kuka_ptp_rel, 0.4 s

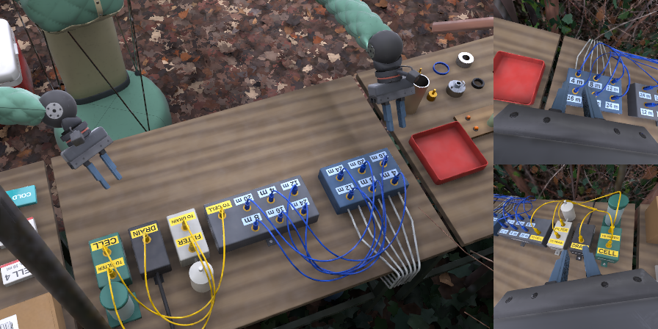R joints 103 49 -107 116 -132 52 69, 845 -142 211, 73 23 -65, 30 -96 0, 26. L joints 65 54 -49 72 -112 60 2, 1023 596 192, 68 -10 -72, -14 -99 1, 26. Torso joints 574. Camera 1548 -170 1305, -46 27 -85, 47 88 2

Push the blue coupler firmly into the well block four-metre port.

R: PTP_REL {A1 -0.02, A2 -0.02, A3 -0.01, A4 -0.06, A5 0.02, A6 -0.04, A7 -0.03}
L: PTP_REL {A1 0.24, A2 1.12, A3 0.35, A4 1.33, A5 0.51, A6 0.95, A7 0.30}
